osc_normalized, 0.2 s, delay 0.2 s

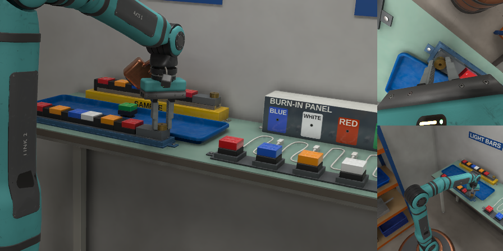R 614 -42 54, 0 0 -100, -69 72 0, 27. Camera -712 -676 453, 89 37 -26, 40 -92 5

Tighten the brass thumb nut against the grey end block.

[-0.002, 0.007, 0.000, 0.005, -0.003, -0.621, 0.74]
